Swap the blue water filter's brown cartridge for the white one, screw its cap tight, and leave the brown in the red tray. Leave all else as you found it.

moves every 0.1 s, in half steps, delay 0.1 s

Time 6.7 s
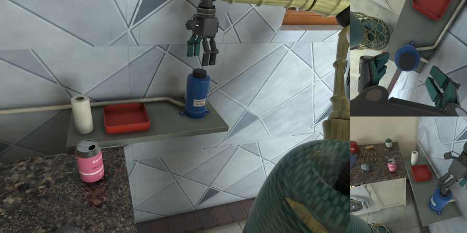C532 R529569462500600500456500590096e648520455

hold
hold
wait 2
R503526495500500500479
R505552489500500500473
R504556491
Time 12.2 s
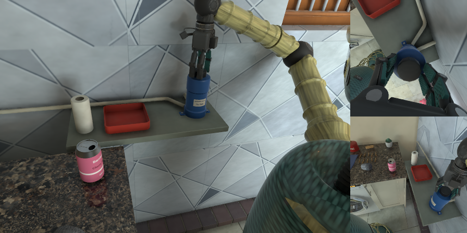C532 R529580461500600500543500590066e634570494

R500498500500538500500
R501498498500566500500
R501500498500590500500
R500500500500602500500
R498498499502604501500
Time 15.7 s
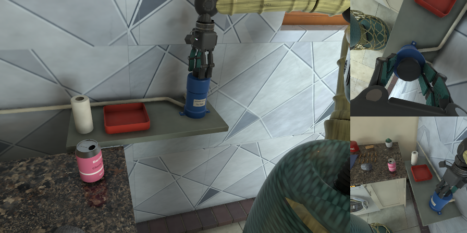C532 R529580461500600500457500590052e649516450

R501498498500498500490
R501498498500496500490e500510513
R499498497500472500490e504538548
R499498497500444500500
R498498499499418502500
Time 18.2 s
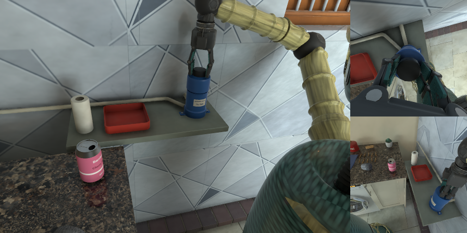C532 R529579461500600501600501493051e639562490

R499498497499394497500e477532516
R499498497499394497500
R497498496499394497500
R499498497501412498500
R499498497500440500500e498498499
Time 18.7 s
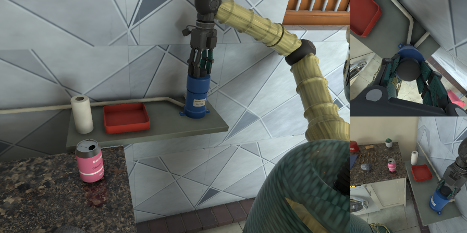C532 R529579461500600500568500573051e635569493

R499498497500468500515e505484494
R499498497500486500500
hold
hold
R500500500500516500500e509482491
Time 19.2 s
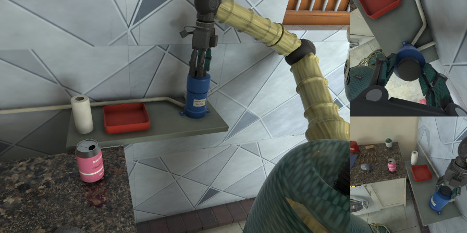C532 R529579461500600500543500590066e635568493

R499498497500542500500
R501498498500570500500
R500500500501590498500
R500500500501602498500
R499498497502606501500
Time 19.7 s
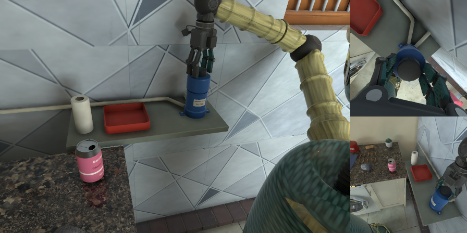C532 R529579461501600500585500553066e639560489

R499498497502606501500
R500500500500604500500
R500500500500604500500e515474483
R500498500502608501500
R500498500502610501500
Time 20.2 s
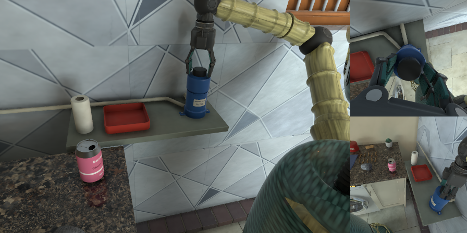C532 R529579461501600500594499466066e642553484

R501498498500612500500
R499498497500610500500
R498500499500610500500e511468476
R500500500502610501500
R500500500502612501500
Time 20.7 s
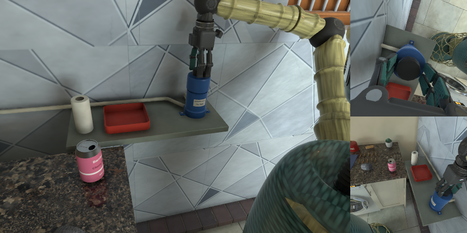C532 R529579461500600500508500400066e647542476

R501498498500610500500
R499498497500610500500
R498498499500610500500e508460464
R500498500502610501500
R500498500503610499500
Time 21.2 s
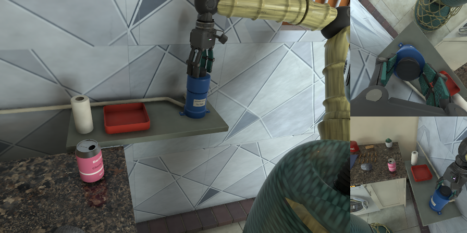C532 R529579461500600499418499443066e649530466

R501498498501610498500
R499500497500610500500
R500500500502610501500e500454447
R500498500502610501500
R499498497500610500500
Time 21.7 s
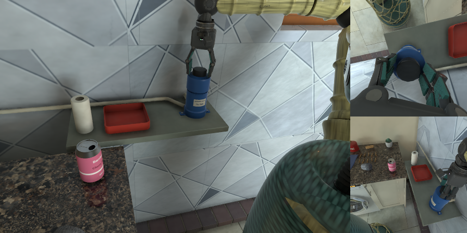C532 R529579461500600500409500542066e649517451

R499498497500602500500e488456439
R500498500501572498500e495482473
R501500503501542498500e500504504
R499502502500518500500
hold
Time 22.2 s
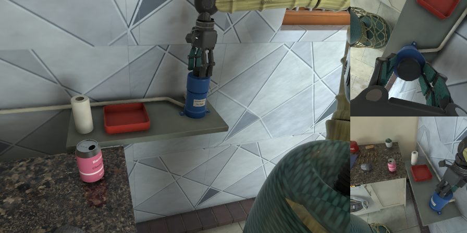C532 R529579461500600500456500590066e648512445

hold
hold
R502500501500498500460
R500500500500500500460
R499500497500500500460
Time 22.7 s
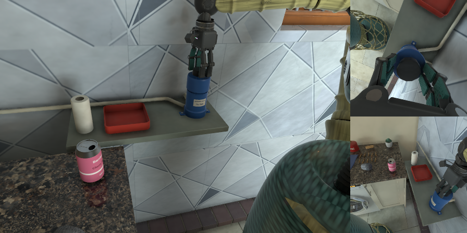C532 R529579461500600500456500590060e648512445

R499500497500500500490
R499500497500492500490e503512517
R499500497500466500490e506528540
R499500497500438500500
R499500497500412500500
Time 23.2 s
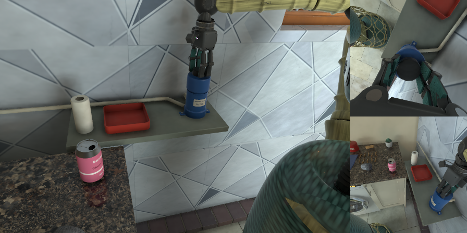C532 R529579461500600501442500581051e649517451

R499498497497394501500
R499498497497390501500e502556563
R499498497497388501500
R499498497498388499500
R499498497498390499500
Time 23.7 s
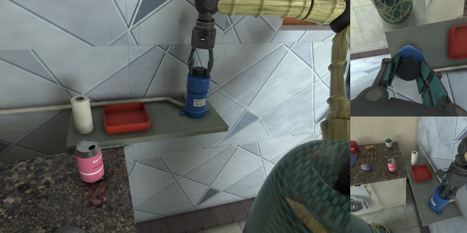C532 R529579461500600501400500507051e649528463

R499498497498390499500
R499498497498388499500
R499498497498388499500e488546541
R499498497498390499500
R499496497497390501500
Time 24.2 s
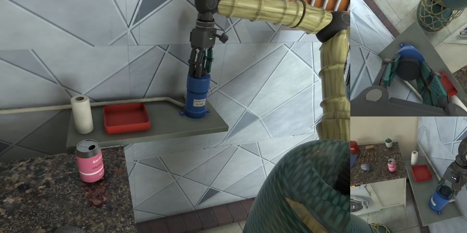C532 R529579461500600500444500417051e647539474

R499496497497390501500
R499496497497388501500
R499496497497388501500e485540528
R499496497498390499500
R499496497498392499500
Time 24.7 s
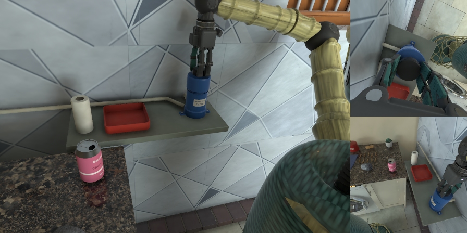C532 R529578461500600501552501415051e643551483

R499496497498392499500
R499496497498394499500e481534522
R499494497498394499500
R499494497498394499500
R499494497499394497500
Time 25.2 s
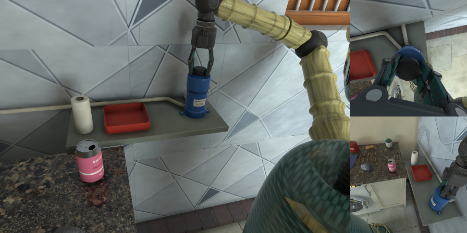C532 R529578461499600500600501499051e640560489

R499494497499396497500
R497494496501396498500e475530515
R499494497501396498500
R499494497500418500500e489512506
R497498496500450500500e503488495
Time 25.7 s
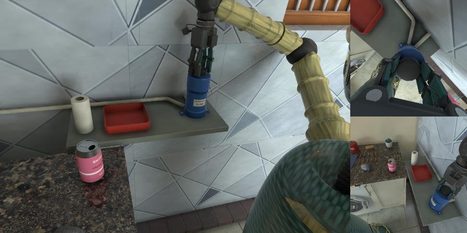C532 R529577461500600500557500582051e635567492

R498500499500476500500
R500500500500492500500
hold
hold
hold
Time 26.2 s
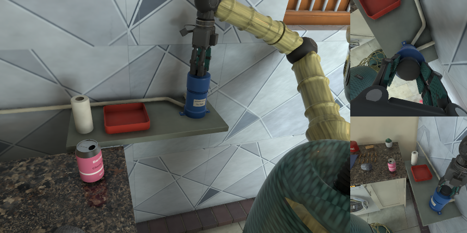C532 R529578461500600500543500590051e636566492

hold
R498474499e504470486
R498448499e509442471
R498422495e510416454
R490416489e507404442
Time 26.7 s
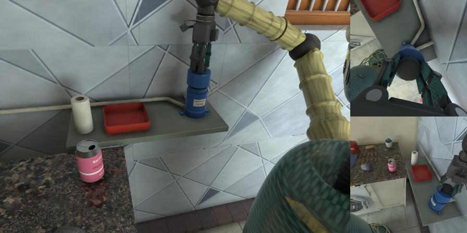C532 R529570461500600500543500590051e637555486

R462434469e483400437
R433460449e449420448
R416484439e427450464
R412500437
R423526442
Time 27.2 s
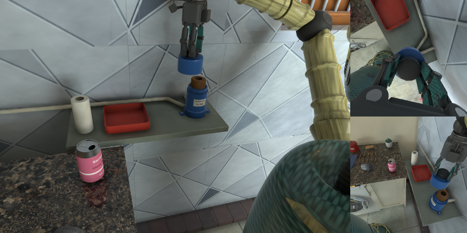C532 R514558449501600500543500590051e623536473

R433550449
R458578467
R483598485
R499610497
R502610501
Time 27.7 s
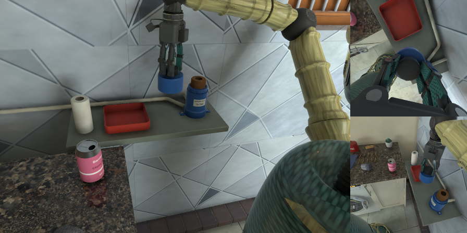C532 R502576440500600500543499590051e615541476

R500608500
R501602498
R503582499
R500562500
R499540497
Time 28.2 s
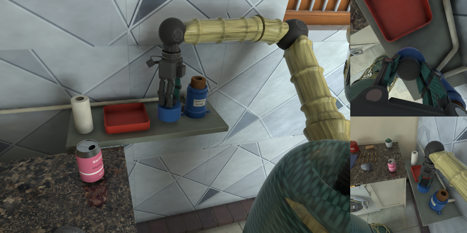C532 R502602440500600500543500590051e615549481

R501528498
R500514500
hold
hold
R498500499500500500500 B500500500
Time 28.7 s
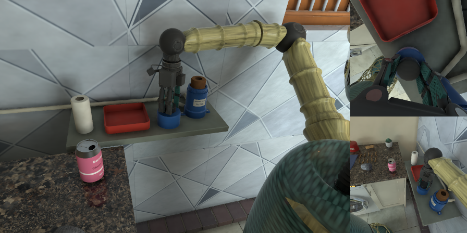C532 R502608440500600499543501590051e615551483

hold
hold
hold
hold
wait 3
R500500500500500500520
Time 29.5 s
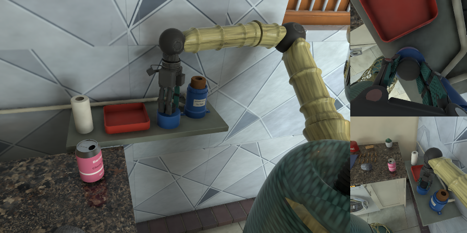C532 R502608440499600499543501590051e615551483

hold
hold
hold
hold
R500486500501500498500
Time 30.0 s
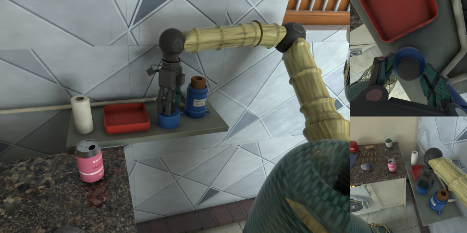C532 R502608440499600499543501590071e615551483

R500466500503500499504
R499440497
R499418497500500500506
R502406501
R506406505501500498510
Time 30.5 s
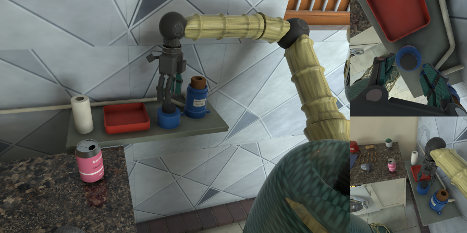C532 R502590441500600500543500590072e615545479

R524416515501502498500
R546430530500504500503
R566456544500504500500
R576482551500506500503
R577498552500506500500
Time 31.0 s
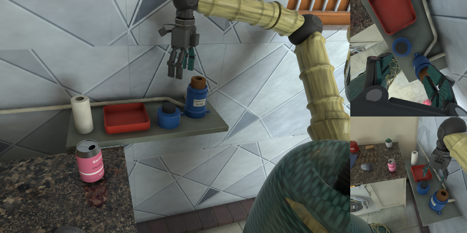C532 R515575449500600500546500589088e629544479

R576502551500506500500
R566502544501506498500
R549502532501504498500
R527502517
R510500507501500498503
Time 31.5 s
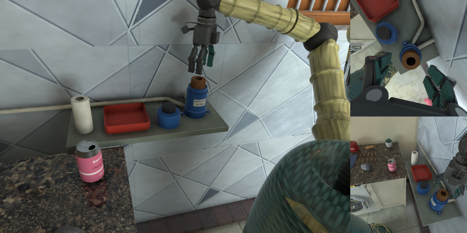C532 R531576460500600500550500587088e645550482

R500500500501500498503
R499500497500500500503
hold
hold
hold
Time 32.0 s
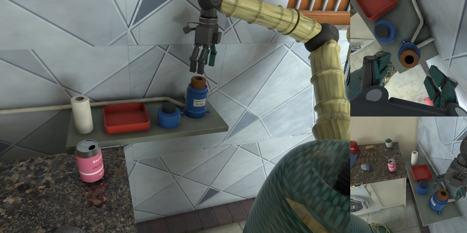C532 R531576460500600500550500587091e645550482

hold
hold
R493518501500502500492
R488538503501502498485
R489554506
R492560503500500500496
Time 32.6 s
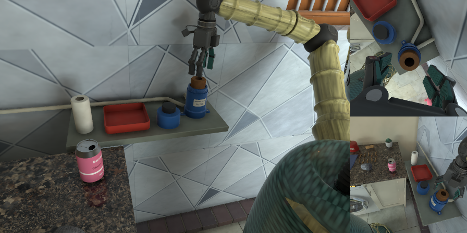C532 R530581460501600500551499586075e644552483

R497550501
R498538499
R498518499
hold
R501500498
